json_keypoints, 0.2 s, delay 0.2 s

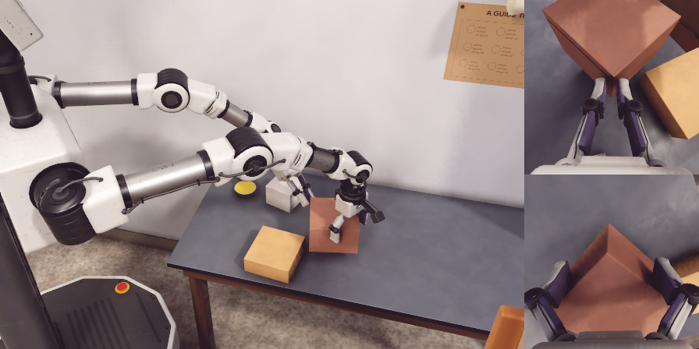R 733 -307 103, 1 0 -100, -98 -18 -1, 96. L 700 -149 113, 15 -78 -61, -98 -19 1, 13. Camera 30 -1159 1170, 36 69 -62, 88 -48 -2
{"right": {"points": [731.7, -306.8, 222.6, 789.4, -296.7, 102.9, 675.7, -317.9, 102.3]}, "left": {"points": [681.8, -55.2, 185.8, 683.5, -152.1, 113.2, 715.7, -145.8, 113.0]}}

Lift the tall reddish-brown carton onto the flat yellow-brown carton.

{"right": {"points": [730.6, -302.7, 260.9, 787.0, -290.8, 141.0, 674.3, -314.0, 140.9]}, "left": {"points": [682.0, -60.9, 223.8, 684.7, -158.0, 151.5, 716.5, -151.6, 151.4]}}
